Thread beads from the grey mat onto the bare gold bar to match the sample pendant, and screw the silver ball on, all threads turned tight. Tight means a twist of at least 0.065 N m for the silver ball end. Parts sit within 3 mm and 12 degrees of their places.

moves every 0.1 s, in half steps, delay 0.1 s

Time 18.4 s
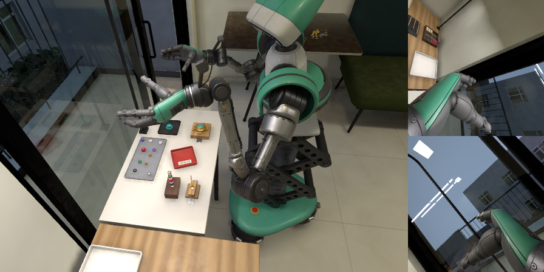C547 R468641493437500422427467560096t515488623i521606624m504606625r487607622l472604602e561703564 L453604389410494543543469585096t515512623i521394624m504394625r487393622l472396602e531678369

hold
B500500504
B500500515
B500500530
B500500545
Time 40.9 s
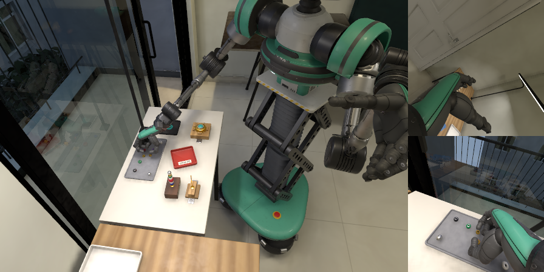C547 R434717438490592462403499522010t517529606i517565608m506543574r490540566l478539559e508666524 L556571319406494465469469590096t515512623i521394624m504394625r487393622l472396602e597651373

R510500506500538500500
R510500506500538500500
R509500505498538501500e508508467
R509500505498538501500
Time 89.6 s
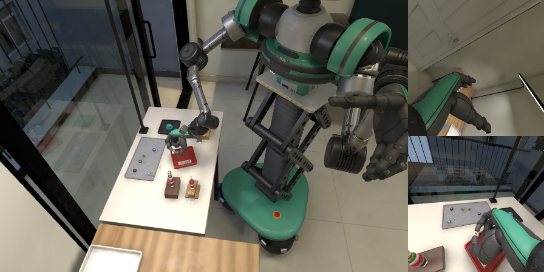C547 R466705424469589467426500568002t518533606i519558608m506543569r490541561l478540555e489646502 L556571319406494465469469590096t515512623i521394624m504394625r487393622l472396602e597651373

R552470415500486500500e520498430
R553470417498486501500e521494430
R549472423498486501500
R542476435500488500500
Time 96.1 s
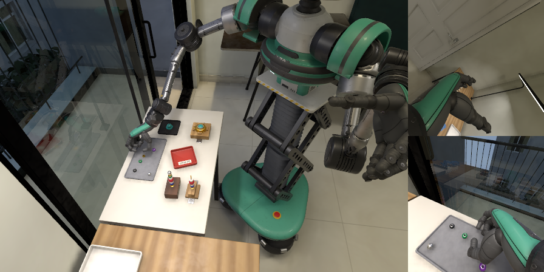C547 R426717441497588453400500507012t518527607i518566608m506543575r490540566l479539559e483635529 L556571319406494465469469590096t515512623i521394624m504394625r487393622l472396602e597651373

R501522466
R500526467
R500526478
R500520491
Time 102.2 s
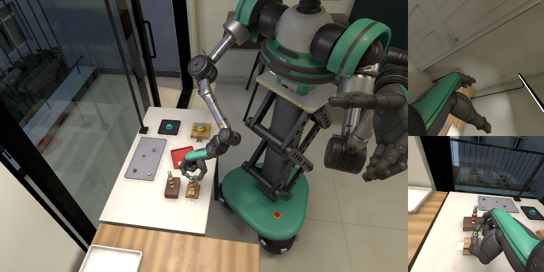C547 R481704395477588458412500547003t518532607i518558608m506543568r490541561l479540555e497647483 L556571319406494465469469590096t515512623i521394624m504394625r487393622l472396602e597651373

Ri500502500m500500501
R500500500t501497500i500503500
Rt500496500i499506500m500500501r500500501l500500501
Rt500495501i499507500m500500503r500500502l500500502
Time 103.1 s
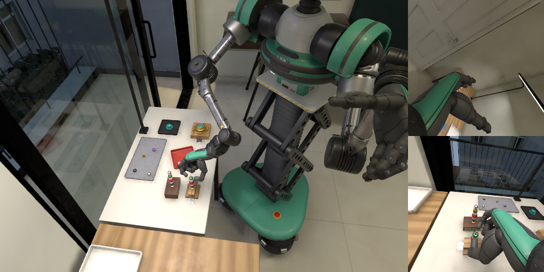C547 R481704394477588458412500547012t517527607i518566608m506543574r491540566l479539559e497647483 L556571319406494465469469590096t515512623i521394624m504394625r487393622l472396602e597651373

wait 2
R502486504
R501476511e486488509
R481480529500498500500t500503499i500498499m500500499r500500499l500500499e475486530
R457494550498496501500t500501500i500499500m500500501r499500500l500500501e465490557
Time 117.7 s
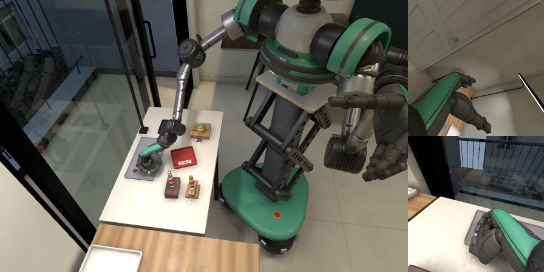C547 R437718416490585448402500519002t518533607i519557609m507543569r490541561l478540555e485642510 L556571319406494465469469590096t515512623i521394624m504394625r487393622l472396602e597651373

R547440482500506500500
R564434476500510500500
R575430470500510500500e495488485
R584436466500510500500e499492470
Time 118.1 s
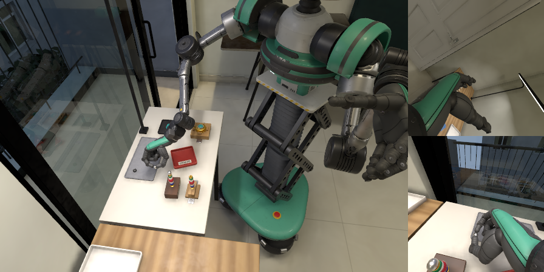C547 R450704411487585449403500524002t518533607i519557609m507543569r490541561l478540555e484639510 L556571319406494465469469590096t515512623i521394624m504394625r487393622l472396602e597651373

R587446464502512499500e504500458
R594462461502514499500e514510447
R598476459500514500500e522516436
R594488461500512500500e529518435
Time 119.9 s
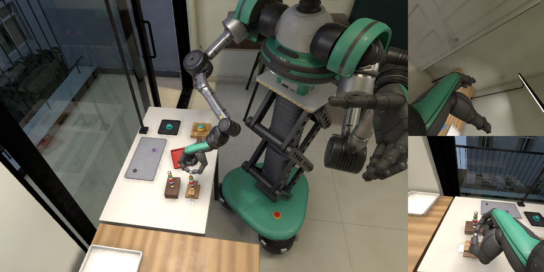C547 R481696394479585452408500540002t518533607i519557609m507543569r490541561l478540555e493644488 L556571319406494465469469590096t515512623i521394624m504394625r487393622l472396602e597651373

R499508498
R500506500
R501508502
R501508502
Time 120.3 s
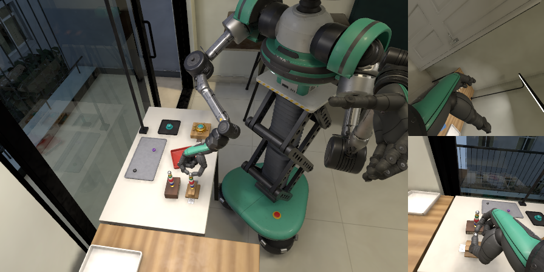C547 R481698394479585452408500540002t518533607i519557609m507543569r490541561l478540555e494645487 L556571319406494465469469590096t515512623i521394624m504394625r487393622l472396602e597651373

R500504500
hold
hold
R500502500500512500500
R502502499499528498500
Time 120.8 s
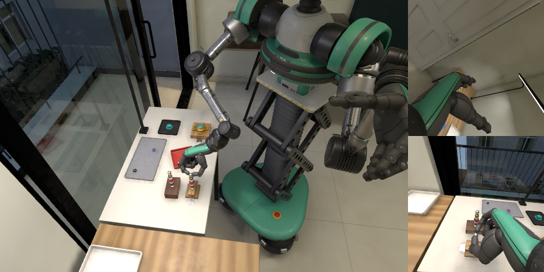C547 R481698394478585452409500541002t518533607i519557609m507543569r490541561l478540555e494645486 L556571319406494465469469590096t515512623i521394624m504394625r487393622l472396602e597651373

R504502498499544498500e535506449
R504502498502556499500
R504502498502562499500
R504504498502562499500e553484426
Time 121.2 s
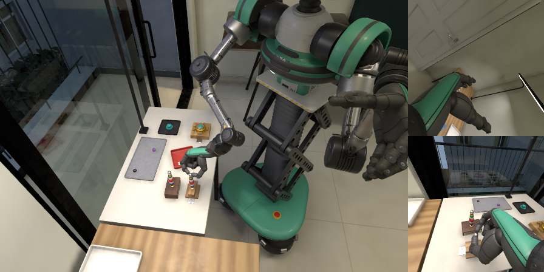C547 R481698394466585460424500565002t518533607i519557609m507543569r490541561l478540555e501646478 L556571319406494465469469590096t515512623i521394624m504394625r487393622l472396602e597651373

R502504499500550500500
R499502498500536500500
R500502500500520500500
R500502500500508500500
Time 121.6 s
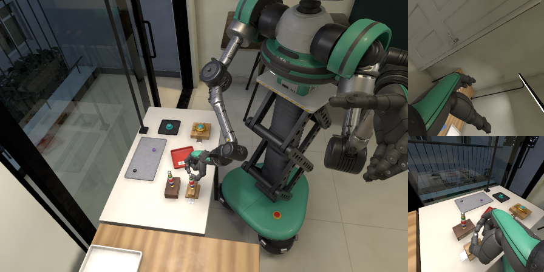C547 R481698394453585476454500589002t518533607i519557608m507543569r490541561l478540555e511643464 L556571319406494465469469590096t515512623i521394624m504394625r487393622l472396602e597651373

hold
R500502500
Ri500497498
Rt500501500i500499500
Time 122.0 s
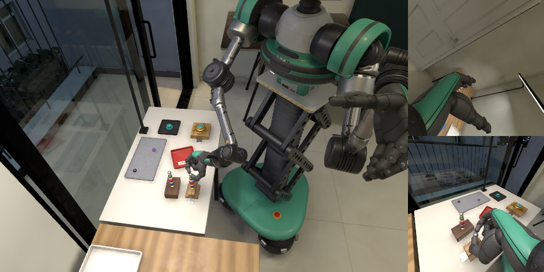C547 R481698395453585476455500590002t518533607i519557608m507543569r490541561l478540555e512643464 L556571319406494465469469590096t515512623i521394624m504394625r487393622l472396602e597651373

Rt500499500i500501500
Rt500498500
Rt500497500i500503500
Rt500497500i500503500
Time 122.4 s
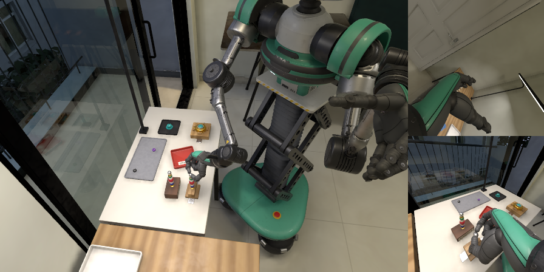C547 R481698395453585476455500590004t518531607i519557608m507543569r490541561l478540555e512643464 L556571319406494465469469590096t515512623i521394624m504394625r487393622l472396602e597651373

Rt500494501i499509501m500500501r500500501l500500501
Rt499496500i498510501m500500503r500500502l500500502
Rt499499499m500500504
Ri499502499m500500504r500500502l500500502
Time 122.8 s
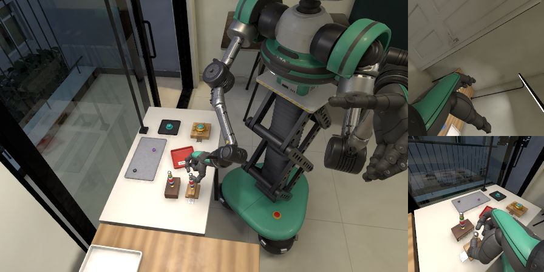C547 R481699395453585476455500589013t518526607i518565608m507543570r490541562l478540556e512643464 L556571319406494465469469590096t515512623i521394624m504394625r487393622l472396602e597651373

Ri500499499r500500502
R500496500
R500494500r500500502
R500484500r500499501l501499501
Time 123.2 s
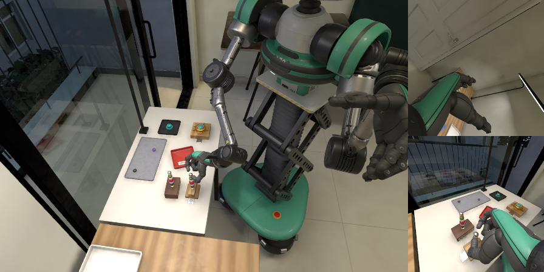C547 R481698394453585476455500589013t517527606i517567608m507543574r490541565l478540558e512643464 L556571319406494465469469590096t515512623i521394624m504394625r487393622l472396602e597651373

R498476501501498497500r500499501e483482502
R498472501505490482500e464468509
R496472502508482467500e453458514
R495476503511474455500e451454517
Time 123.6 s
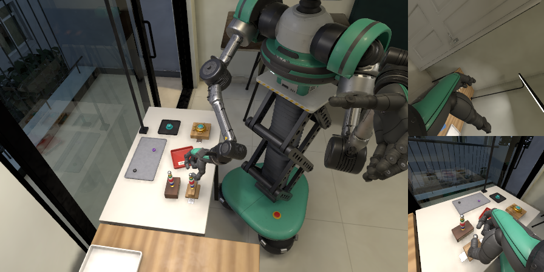C547 R481694395462589476451502587013t517527606i517567608m507543574r490540566l479539559e505638466 L556571319406494465469469590096t515512623i521394624m504394625r487393622l472396602e597651373

R494478501510472448500e459460516
R495482498510472448500
R496484497509476455500
R499488498507482468500
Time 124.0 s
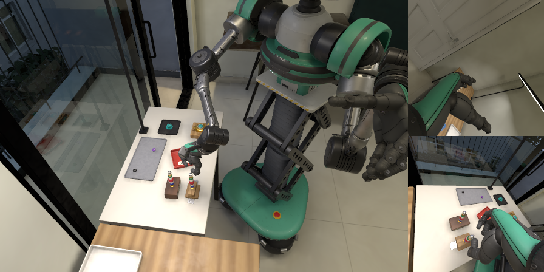C547 R481690395501598480438516577013t517527606i517567608m507543574r490540566l479539559e499631468 L556571319406494465469469590096t515512623i521394624m504394625r487393622l472396602e597651373

R498492501506488479500
R498496501502494490500
hold
hold
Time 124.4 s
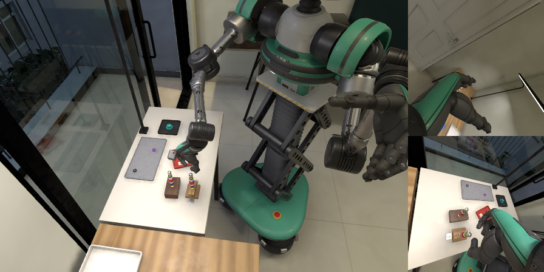C547 R482688395515597483435523573013t517527606i517567608m507543574r490540566l479539559e498630468 L556571319406494465469469590096t515512623i521394624m504394625r487393622l472396602e597651373

hold
Rt501497504i500504506m499500505
Rt501487514i500516515m499502521
Rt500473518i503529517m498523542
Rt499467512i506531509m500555544
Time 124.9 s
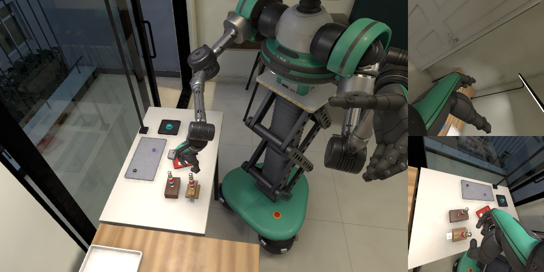C547 R482688395515597483435523573020t518523612i517573616m506543581r490540566l479539559e498630468 L556571319406494465469469590096t515512623i521394624m504394625r487393622l472396602e597651373

Rt498475503i505518502m501553528
Rt498488499i504508499m502539508
Rt498494499i502503499m501517500
hold
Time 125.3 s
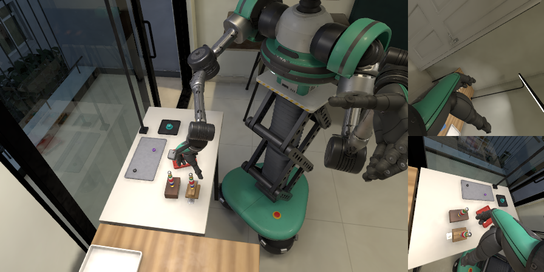C547 R482688395515597483435523573095t516490624i522604625m506598626r490540566l479539559e498630468 L556571319406494465469469590096t515512623i521394624m504394625r487393622l472396602e597651373

Rm500503500
Rt500506501i500497500m500496500
Rt500508502i500497500
R500500500500498500500t500508502m500495500
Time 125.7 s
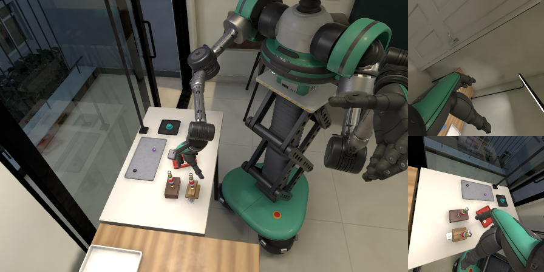C547 R482688395515597483435523573096t515490623i523599626m506603625r490540566l479539559e498630468 L556571319406494465469469590096t515512623i521394624m504394625r487393622l472396602e597651373

R500500500500494500500m500495500
R501500502500492500500t500502500i501503498m500495500
R501500502499494498500i501504498m500495500
R498502501499494498500i501509498m500495500
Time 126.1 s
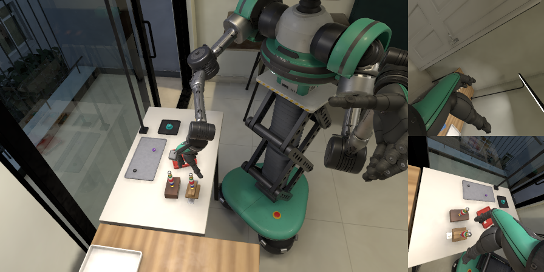C547 R482689395516597483432523570084t515497626i523595627m506597625r490540566l479539559e498630469 L556571319406494465469469590096t515512623i521394624m504394625r487393622l472396602e597651373

R498502501500494500500t500501499m500495500
R500502500500494500500t500504500i500507498m500495500
R500502500500492500500t500505500m500495500
R500502500500492500500t500504500m500495500
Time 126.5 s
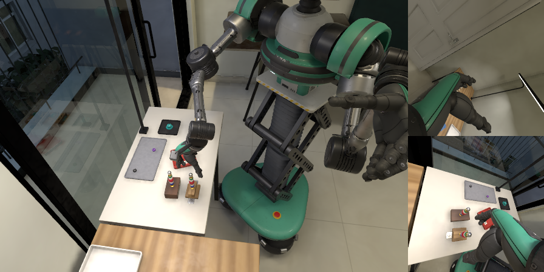C547 R482689395517597484429524567082t515499625i524602626m506591625r490540566l479539559e497631470 L556571319406494465469469590096t515512623i521394624m504394625r487393622l472396602e597651373

R500502500500494500500t500504500m500495500
R500502500499494498500t500504500m500495500
R500502500499494498500t500504500m500495500
R500502500500494500500t500504500m500495500
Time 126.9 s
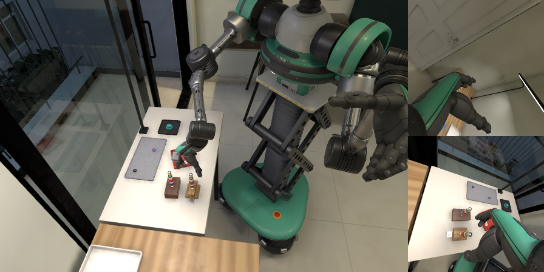C547 R482690395519597485426524563074t515504625i524602626m506585625r490540566l479539559e497631470 L556571319406494465469469590096t515512623i521394624m504394625r487393622l472396602e597651373

R500502500500494500500t500504500m500495500
R500502500500492500500t500504500m500495500
R500502500500492500500t500503500m500495500
R500500500498494501500t500503500m500495500
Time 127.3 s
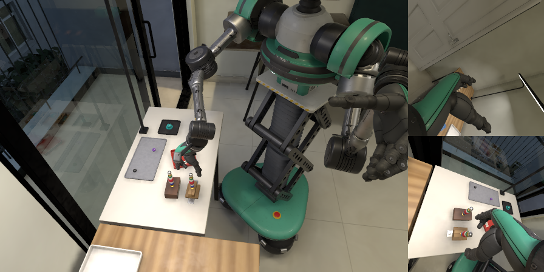C547 R482690395519597486423524559066t515509625i524602626m506578625r490540566l479539559e496631471 L556571319406494465469469590096t515512623i521394624m504394625r487393622l472396602e597651373

R500500500497494499500t500503500m500495500
R500502500499494498500t500503500m500495500
R500502500500494500500t500503500m500495500
R500502500500494500500t500503500m500495500
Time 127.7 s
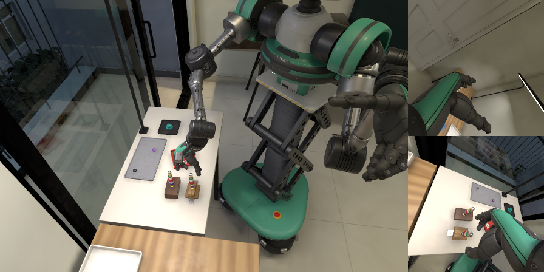C547 R482691395520597486421525555060t515512625i524602626m506572625r490540566l479539559e496631472 L556571319406494465469469590096t515512623i521394624m504394625r487393622l472396602e597651373

R501502502499492498500t500503500m500495500
R501502502499492498500t500503500m500495500
R498502501500494500500t500503500m500495500
R500500500500494500500t500503500m500495500
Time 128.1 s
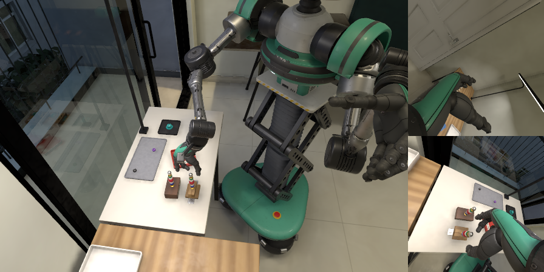C547 R482691395522597486418526551053t515516625i524602626m506566625r490540566l479539559e495632473 L556571319406494465469469590096t515512623i521394624m504394625r487393622l472396602e597651373

R500500500500494500500t500503500m500495500
R500500500500494500500t500503500m500495500
R500500500500494500500t500503500m500495500
Rt500503500m500495500
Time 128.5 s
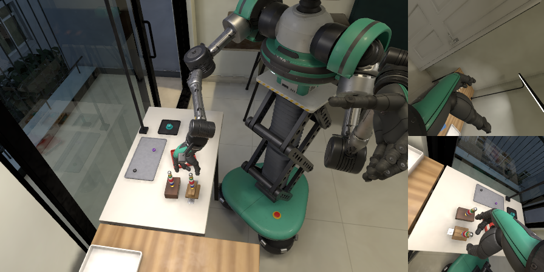C547 R482691395522597488416526547046t515519625i524602626m506559626r490540566l479539559e495632473 L556571319406494465469469590096t515512623i521394624m504394625r487393622l472396602e597651373

R498502501t500504500m500494500
R496506502m500494500
R496508502t500504500m500495500
R498506501t500504500
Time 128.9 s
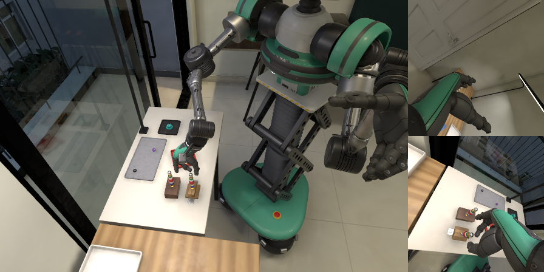C547 R481692395522597488415526546039t515523625i524602626m506552626r490540566l479539559e495632474 L556571319406494465469469590096t515512623i521394624m504394625r487393622l472396602e597651373

R501506502t500504500
R503506501t500504500
Rt499504500
Rt499504500
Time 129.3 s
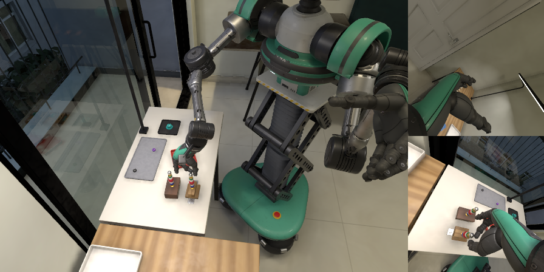C547 R481694395523597488415526546033t516528625i524602626m506550626r490540566l479539559e495633474 L556571319406494465469469590096t515512623i521394624m504394625r487393622l472396602e597651373

Rt500504500
Rt500504500
Rt500504500
R500500500t500504500
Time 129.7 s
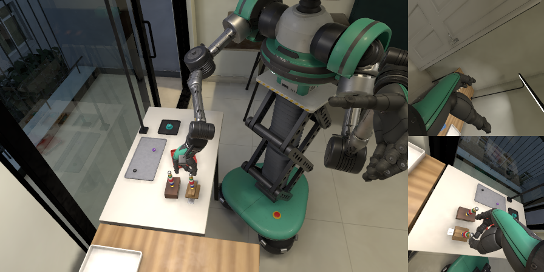C547 R481694395522597488415526546028t515533625i524602626m506550626r490540566l479539559e495633474 L556571319406494465469469590096t515512623i521394624m504394625r487393622l472396602e597651373

R500502500t500504500
R500504500t500504500
Rt500504500
Rt500503499i500499500m500498499
